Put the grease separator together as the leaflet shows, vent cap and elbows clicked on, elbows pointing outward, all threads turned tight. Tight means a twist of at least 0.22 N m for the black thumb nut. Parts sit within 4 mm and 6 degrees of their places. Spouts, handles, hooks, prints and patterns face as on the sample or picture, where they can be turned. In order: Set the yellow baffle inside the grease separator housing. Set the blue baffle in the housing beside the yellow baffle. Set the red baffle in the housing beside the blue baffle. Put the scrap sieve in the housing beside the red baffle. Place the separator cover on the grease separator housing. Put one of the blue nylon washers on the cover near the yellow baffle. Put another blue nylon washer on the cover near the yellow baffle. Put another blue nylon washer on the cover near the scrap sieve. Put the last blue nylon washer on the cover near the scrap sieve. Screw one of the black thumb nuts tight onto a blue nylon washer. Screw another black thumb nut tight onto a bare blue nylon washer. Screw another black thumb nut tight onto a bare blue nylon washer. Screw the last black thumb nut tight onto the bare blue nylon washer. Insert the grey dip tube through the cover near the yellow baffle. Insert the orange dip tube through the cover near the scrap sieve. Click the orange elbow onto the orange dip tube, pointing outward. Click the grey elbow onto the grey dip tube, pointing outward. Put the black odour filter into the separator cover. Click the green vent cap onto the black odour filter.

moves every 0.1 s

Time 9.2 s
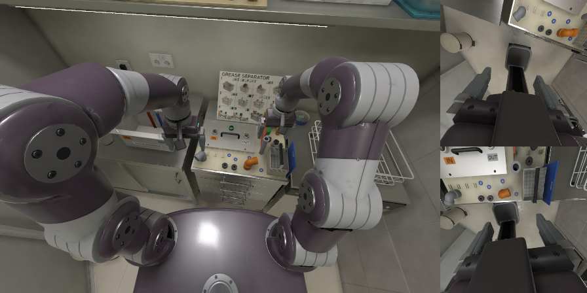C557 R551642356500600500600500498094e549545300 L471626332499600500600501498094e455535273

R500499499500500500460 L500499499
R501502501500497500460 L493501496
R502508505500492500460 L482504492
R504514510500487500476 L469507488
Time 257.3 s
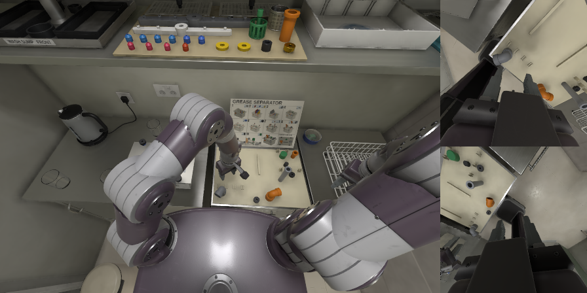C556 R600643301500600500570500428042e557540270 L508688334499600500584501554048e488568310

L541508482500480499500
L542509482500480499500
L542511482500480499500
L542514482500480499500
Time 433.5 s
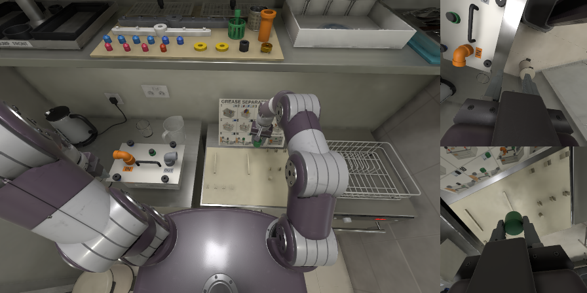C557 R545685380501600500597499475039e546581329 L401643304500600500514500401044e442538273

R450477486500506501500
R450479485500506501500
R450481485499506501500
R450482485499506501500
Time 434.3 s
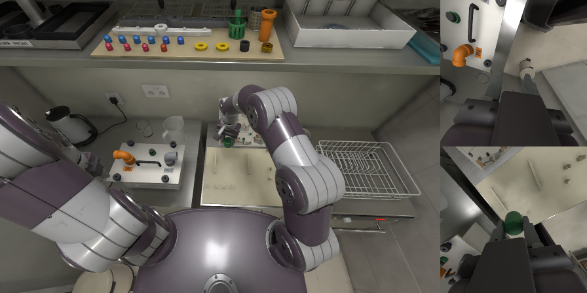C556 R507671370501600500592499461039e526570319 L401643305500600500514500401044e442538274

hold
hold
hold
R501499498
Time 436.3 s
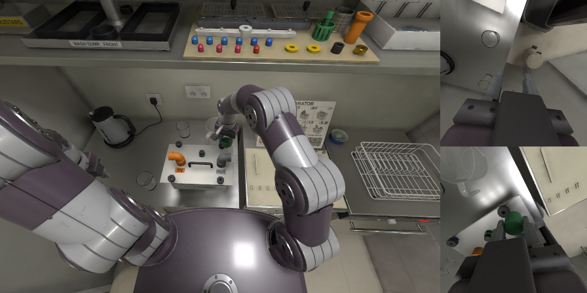C557 R507671369501600500592499461039e527570318 L402643304500600500514500401044e443538273

hold
hold
hold
hold
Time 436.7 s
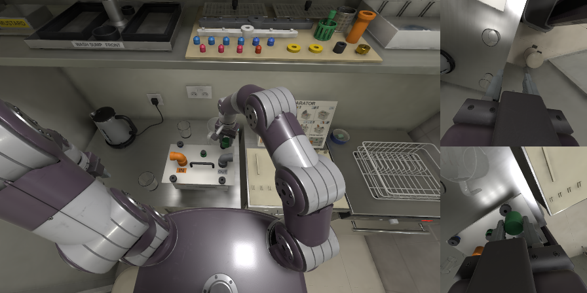C557 R507671369500600500592500460039e526570318 L401643304500600500513500401044e443538273

hold
R487499496500501500500
R477499493500502500500
R467499490500503500500
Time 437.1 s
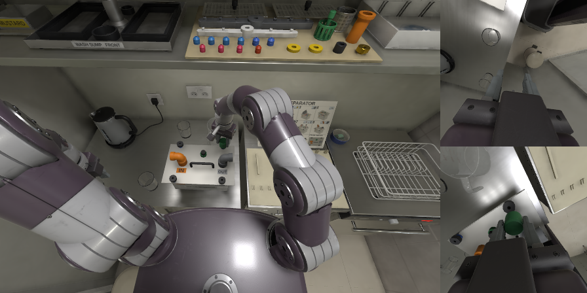C557 R502671368500600500591500459039e524571318 L401643304500600500514500401044e442538273

R460499489500504500500
R457499488500504501500
R459499488500504501500
R466499490500503501500
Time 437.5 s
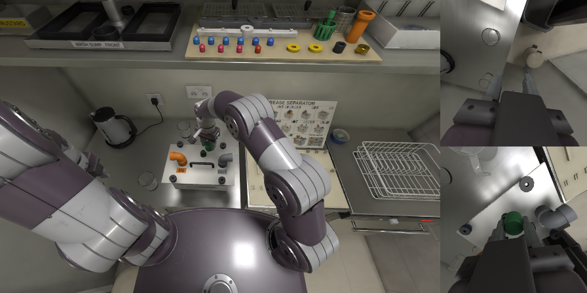C557 R484671364501600500589499454039e514573316 L401643305500600500514500401044e442538273

R475499493500502501500
R488499496
R497499498
hold
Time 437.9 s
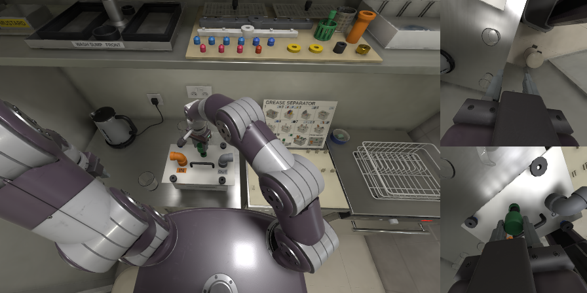C557 R477671362500600500588500452039e511575315 L401643305500600500514500401044e443538273

hold
hold
hold
R502499498
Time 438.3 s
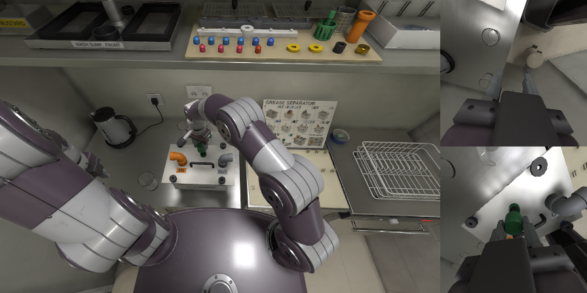C557 R477671362500600500588500452039e511575315 L401643305500600500514500401044e442538273

hold
hold
hold
hold
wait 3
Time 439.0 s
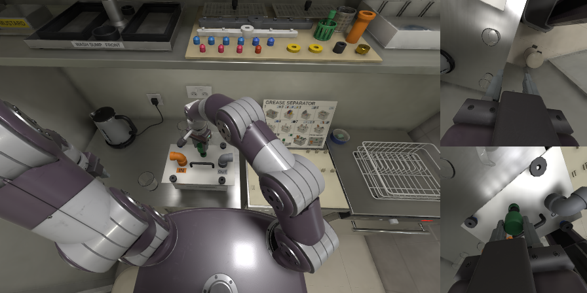C557 R477671362500600500588500452039e511575315 L401643305500600500514500401044e442538273

R503509500
R505518502
R505520501
R503516500
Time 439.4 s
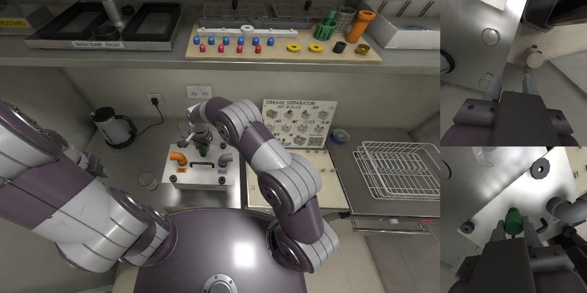C557 R478677363500600499588500452039e510578317 L401643305500600500514500401044e442538273

R501512499
R501508499
R501504498
hold
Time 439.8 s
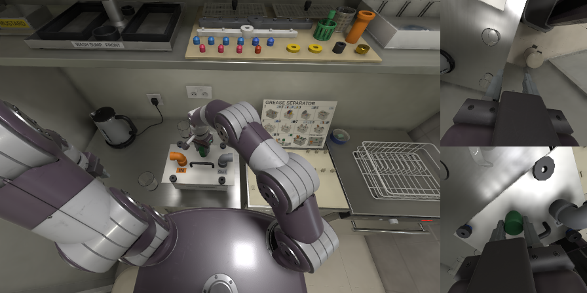C556 R478680363499600500588501452039e510580318 L401643305500600500514500401044e442538274

R501504498500500499500
L501499500
hold
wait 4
R501500498
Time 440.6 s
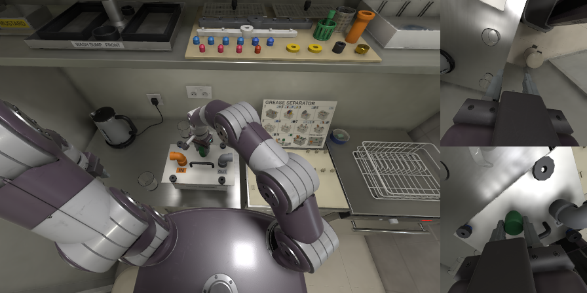C556 R478680363500600500588500452039e509580318 L401643305500600500514500401044e442538274

R501497498
R501496498
hold
R502499498
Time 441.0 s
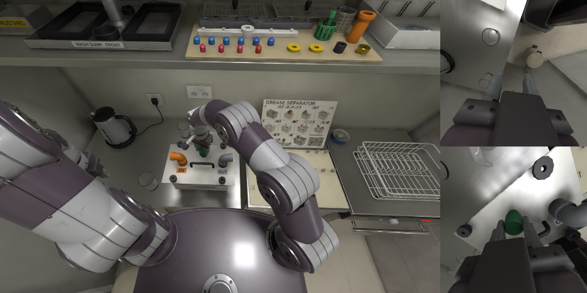C557 R478679362500600500588500452039e510580317 L401643304500600500514500401044e443538273

R501501499
R501503499
R501504499
hold
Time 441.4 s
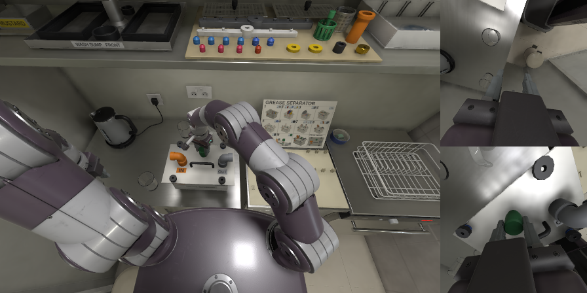C556 R478680363500600500588500452039e510580318 L401643305500600500514500401044e442538274

hold
hold
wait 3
R501500499
R502497499
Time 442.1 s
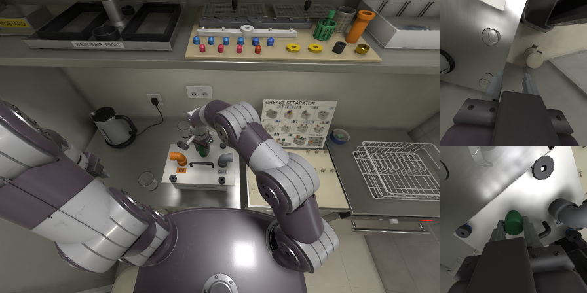C556 R478680363500600500588500452039e510580318 L401643305500600500514500401044e442538274

R502496500
hold
R502499499
R501501498
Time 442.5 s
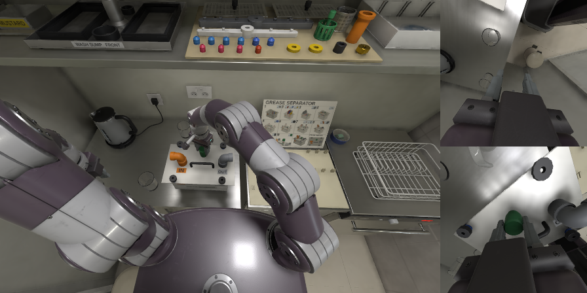C557 R479679363500600500588500452039e510580317 L401643305500600500514500401044e442538273

R501503499
R501504499
R501503499
hold
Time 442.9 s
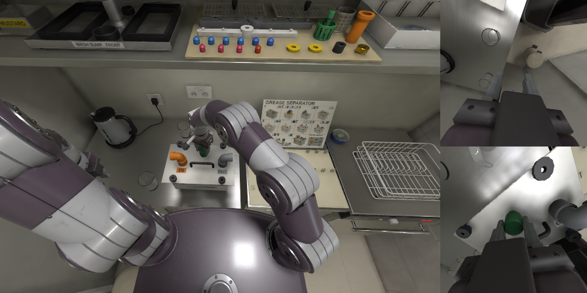C556 R478680363500600500588500452039e510580318 L401643305500600500514500401044e442538274

hold
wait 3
R501500499
R501497499
R500496499
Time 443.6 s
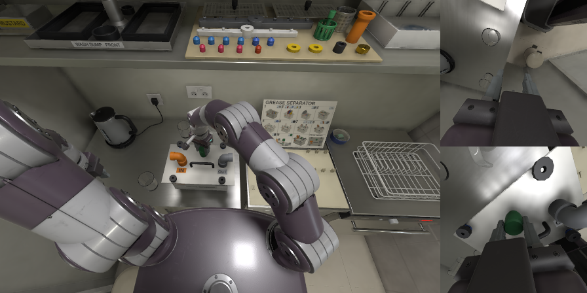C557 R478679363500600500588500452039e510580318 L401643305500600500514500401044e442538273

hold
R501499499
R501501499
R501503499
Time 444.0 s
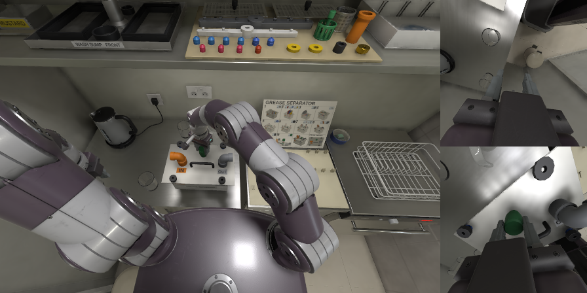C556 R478679363500600500588500452039e510580318 L401643305500600500514500401044e442538273

R501504499
R501503499
hold
hold
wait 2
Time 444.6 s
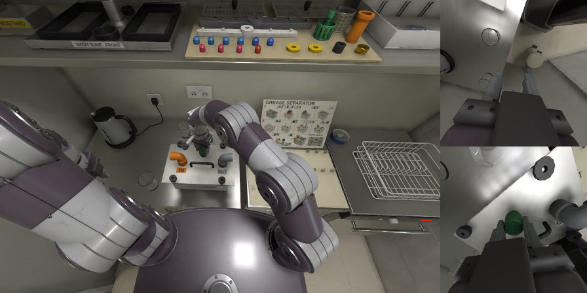C556 R478680363501600500588499452039e509581318 L401643305500600500514500401044e442538274

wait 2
R502500499
R502497499
R502496499
hold
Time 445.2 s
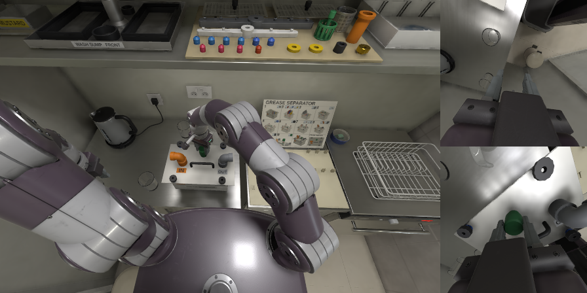C557 R478679363500600500588500452039e510580317 L401643305500600500514500401044e442538273

R502499499
R502501499
R501503499
R501504499
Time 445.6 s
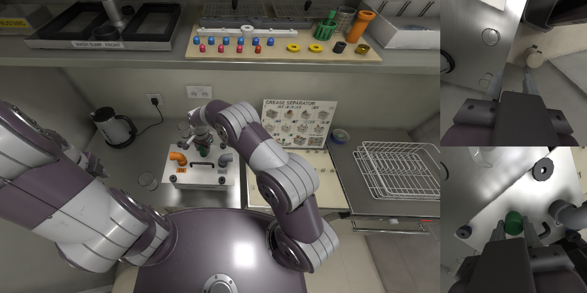C556 R478680363500600500588500452039e510580318 L401643305500600500514500401044e442538273

R501503499
hold
hold
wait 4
R501500498
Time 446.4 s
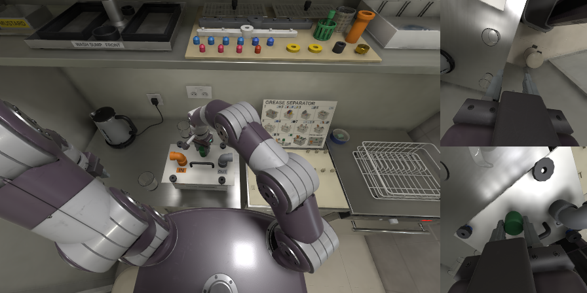C556 R478680363500600500588500452039e510580318 L401643305500600500514500401044e442538274

R501497498
R502496497
hold
R502499498
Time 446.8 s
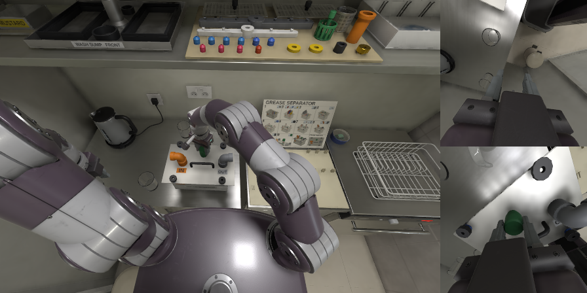C557 R479679362500600500588500452039e510579317 L401643304500600500514500401044e443538273

R501501499
R501503499
R501504499
R501503499
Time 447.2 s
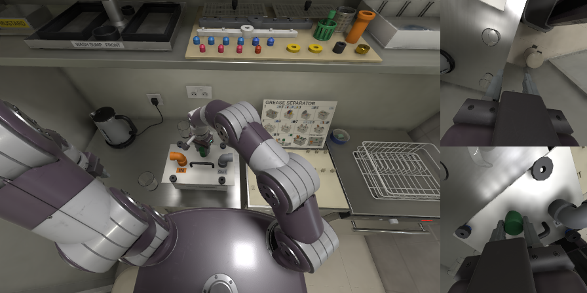C556 R479680363500600500588500452039e510580318 L401643305500600500514500401044e442538274

hold
hold
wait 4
R500500499
R500497499
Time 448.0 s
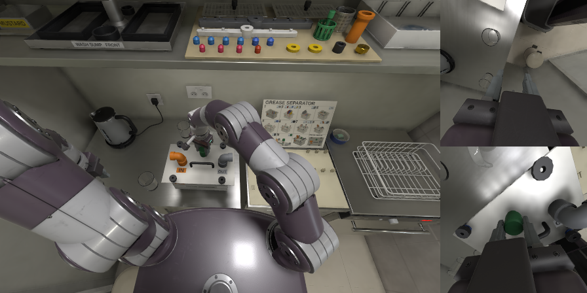C556 R478680363500600500588500452039e510580318 L401643305500600500514500401044e442538274

R499496499
hold
R501499499
R501501499
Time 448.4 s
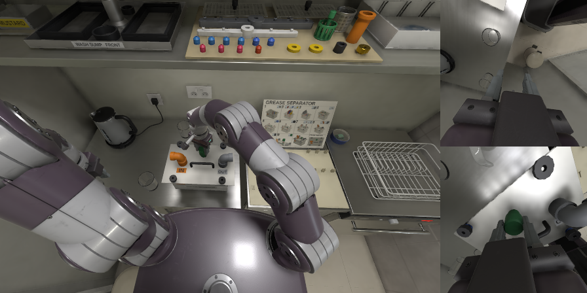C557 R478679362500600500588500452039e510580317 L401643305500600500514500401044e443538273

R501503499
R501504499
R501503499
hold
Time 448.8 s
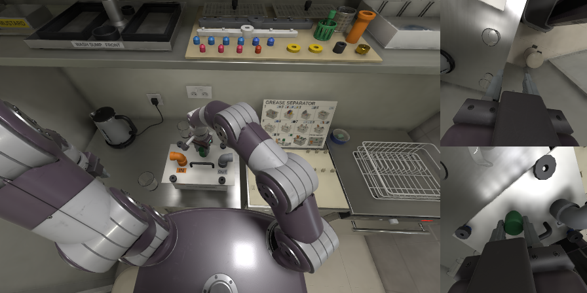C557 R478681363500600500588500452039e509581318 L401643305500600500514500401044e442538273

hold
hold
R501505498
R501510498
R501512499
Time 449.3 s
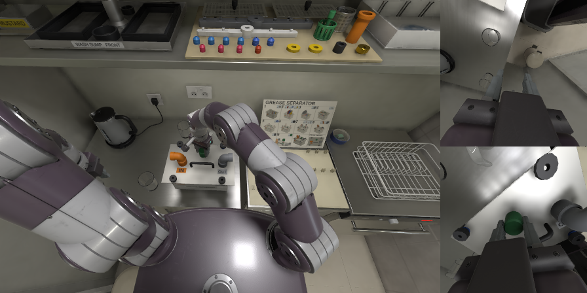C557 R478683362501600500588500452039e509582318 L401643305500600500514500401044e442538273

R501511499
R501512499
R501515498
R501516498
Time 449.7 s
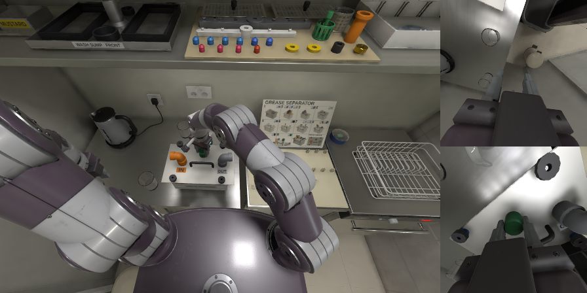C556 R477684364500600501588500452039e508584320 L401643305500600501514501401044e441539275

hold
hold
hold
R501509499
R501505499
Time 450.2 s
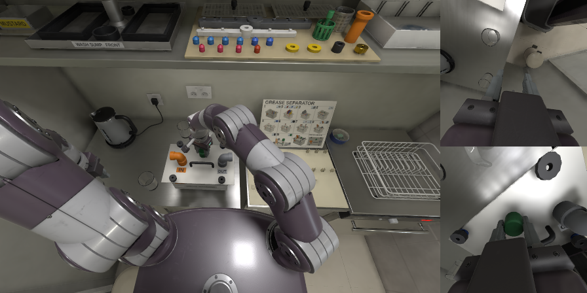C556 R478685364500600501588500452039e508584320 L401643305500600501514501401044e442538275

R501502499
R501498499
hold
hold
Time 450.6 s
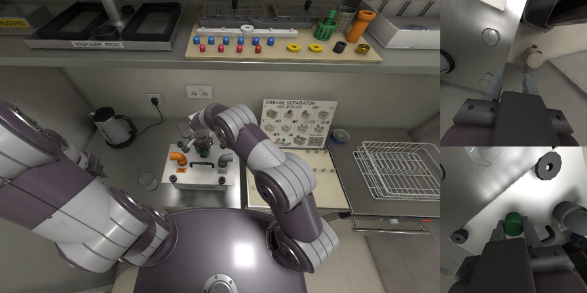C557 R478684362500600501588500452039e509583318 L401643305500600500514500401044e442538273

hold
R501498499499500500511
hold
hold
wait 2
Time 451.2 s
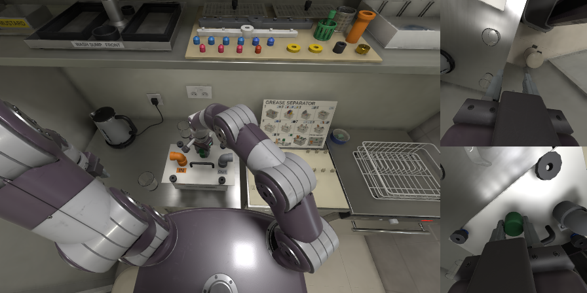C557 R478684363500600500588500452039e509583319 L401643305500600500514500401044e442538273

hold
R501499498
R501499498
hold
hold
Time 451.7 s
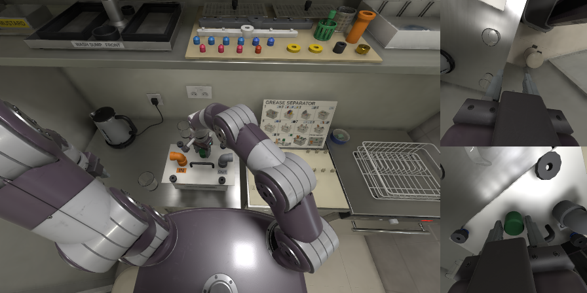C557 R478684362500600500588500452050e509583318 L401643305500600500514500401044e442538273

hold
R501488499500500500510
R501476499500501500500
R504467498501503500500
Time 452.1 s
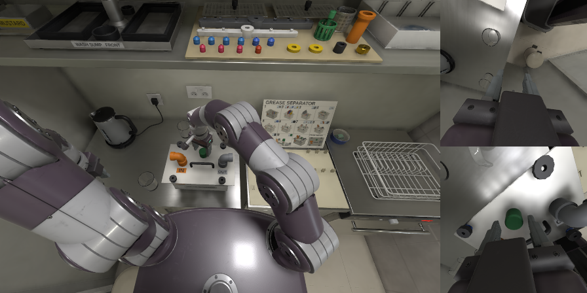C557 R478678362500600500587500451060e510580317 L401643304500600500514500401044e442538273

R507465496500507500500
R511469493500512500500
R514478492500517500500
R517487491500519500500
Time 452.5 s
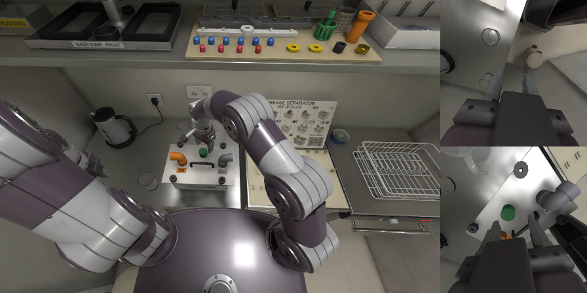C556 R483667360500600501576501435060e514570313 L401643305500600500514500401044e442538274

R517491491499519500500
R517493490499519499500
R518494490500520499500
R517494490500520500500
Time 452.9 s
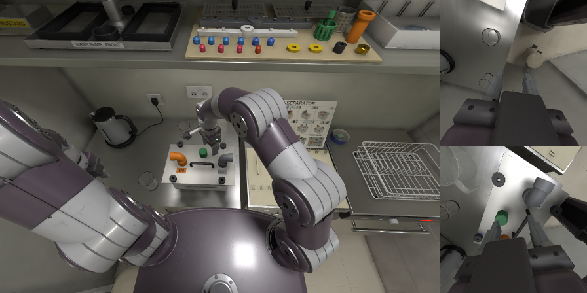C557 R489664356500600500555500417060e518565310 L401643305500600500514500401044e442538273

R517494490500519500500
R518494490500519500500
R518493491500520500500
R517495491500520500500
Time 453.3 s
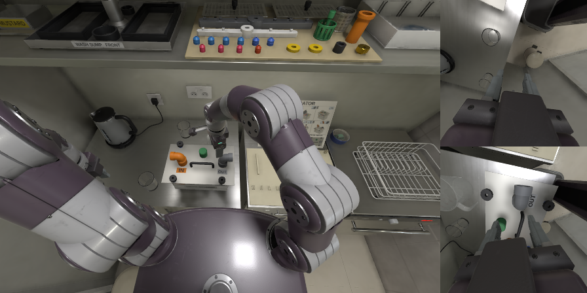C556 R496662353500600501529501404060e522561307 L401643305500600500514500401044e442538274

R517498491500519500500
R515506492500517499500
R513515493500514499500
R509530495499509500500
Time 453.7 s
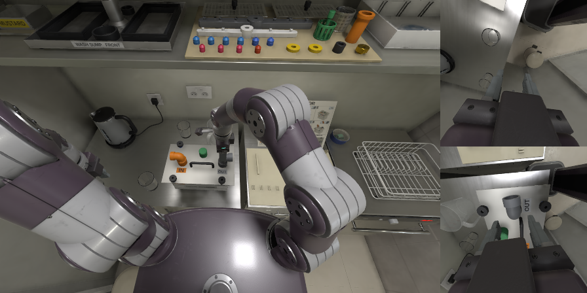C556 R502666350501600500506500400060e525560306 L401643305500600500514500401044e442538274

R505541497500505500500
R503540498
R501532499
R501517499
